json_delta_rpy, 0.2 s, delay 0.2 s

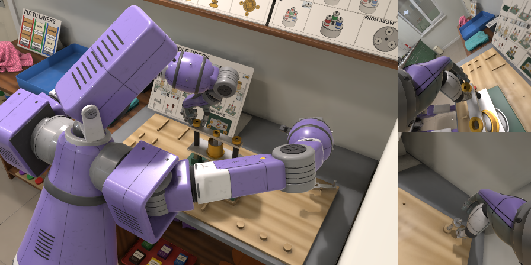R 626 -380 146, 0 0 -100, 100 0 0, 52, tips 15 14 124, 24 80 125, 6 80 125, -10 40 66. L 491 -26 234, 0 0 -100, 10 -99 0, 23, tips 14 -24 125, 24 -61 126, 6 -63 125, -10 -42 56. Base. Camera -414 -585 1100, 65 39 -65, 52 -85 1

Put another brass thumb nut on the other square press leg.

{"left": {"position": {"x": -0.5, "y": -1.2, "z": -0.6}, "rotation": {"roll": 0.0, "pitch": 0.0, "yaw": -4.5}, "grip": 0.08}}
